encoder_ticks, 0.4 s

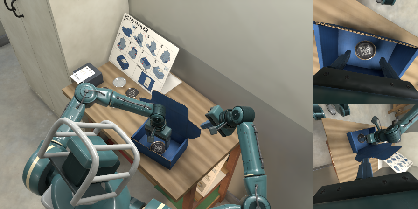R joints 99 52 -74 87 122 -85 47, 498 -187 295, 7 62 -78, 8 78 62, 0. L joints 104 10 -114 83 107 -71 62, 480 10 61, 1 0 -100, 9 100 0, 86. Torso joints 302. Base. Camera -268 -408 1340, 56 32 -76, 49 -87 0
3180,2645,1203,3039,3440,1076,2582,0,3229,2163,748,2995,3261,1245,2757,86,302,0,0,2048

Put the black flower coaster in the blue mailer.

3180,2645,1203,3039,3440,1076,2582,0,3294,2280,765,3053,3288,1189,2694,94,302,0,0,2048
